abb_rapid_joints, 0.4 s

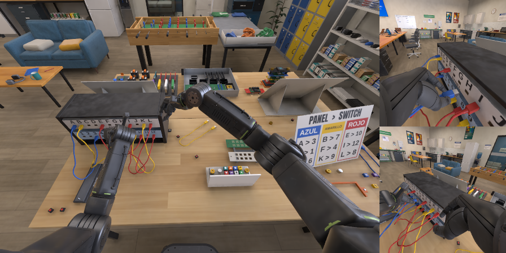R joints 59 10 -57 75 64 -57 33, 578 113 306, -26 50 -83, 89 46 0, 11, tips 13 23 104, 13 56 105, 5 36 62, -8 34 56, -18 33 50. L joints 16 12 -7 95 -30 -78 111, 590 339 195, 66 1 -76, 2 -100 0, 3, tips 13 -28 104, 13 -49 106, 6 -38 52, -9 -36 47, -18 -35 42. Torso joints 924. Base. Head 0 48. Camera 133 1 742, 67 0 -75, 0 -100 0
T_ROB_R: MoveAbsJ [59.1,9.9,-57.0,75.1,63.9,-56.7,33.5], vmax, fine, tool0;
T_ROB_R: g_MoveTo 11.0;
T_ROB_R: Set_thumb [13.2,22.6,104.4];
T_ROB_R: Set_index [12.9,56.3,105.5];
T_ROB_R: Set_middle [5.4,36.1,62.1];
T_ROB_R: Set_ring [-8.2,33.6,55.6];
T_ROB_R: Set_little [-17.6,32.6,49.6];
T_ROB_L: MoveAbsJ [16.2,12.2,-6.9,94.5,-29.5,-78.5,110.7], vmax, fine, tool0;
T_ROB_L: g_MoveTo 3.4;
T_ROB_L: Set_thumb [12.6,-27.8,104.1];
T_ROB_L: Set_index [13.1,-49.3,105.7];
T_ROB_L: Set_middle [5.7,-38.2,52.4];
T_ROB_L: Set_ring [-8.8,-35.7,46.9];
T_ROB_L: Set_little [-18.2,-35.2,42.4];
Set_torso [924.0];
Set_base [0.0,0.0,0.0];
Set_head [0.0,48.1];

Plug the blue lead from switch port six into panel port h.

T_ROB_R: MoveAbsJ [59.1,9.9,-57.0,75.3,63.8,-56.7,33.6], vmax, fine, tool0;
T_ROB_R: g_MoveTo 11.3;
T_ROB_R: Set_thumb [13.1,22.7,104.4];
T_ROB_R: Set_index [13.0,55.4,105.4];
T_ROB_R: Set_middle [5.3,36.2,62.3];
T_ROB_R: Set_ring [-8.3,33.7,55.1];
T_ROB_R: Set_little [-17.4,32.6,49.5];
T_ROB_L: MoveAbsJ [19.7,11.5,-7.2,87.7,-29.6,-76.1,111.1], vmax, fine, tool0;
T_ROB_L: g_MoveTo 0.4;
T_ROB_L: Set_thumb [14.5,-39.1,100.6];
T_ROB_L: Set_index [15.1,-37.1,101.3];
T_ROB_L: Set_middle [5.7,-37.7,53.1];
T_ROB_L: Set_ring [-8.9,-35.9,46.6];
T_ROB_L: Set_little [-17.8,-34.8,42.8];
